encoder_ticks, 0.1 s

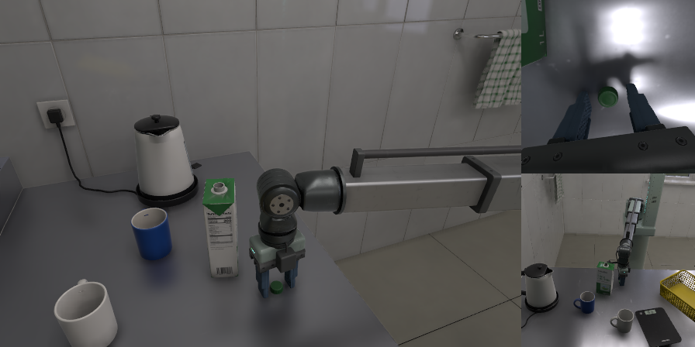R joints -80 92 188 235 0 -92 -107, 213 907 15, -1 0 -100, 12 -99 0, 49. Camera -221 1073 539, 83 -26 -50, -30 -95 -1
1141,3095,188,235,2053,997,830,49

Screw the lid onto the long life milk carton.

1141,3095,188,235,2053,998,830,9
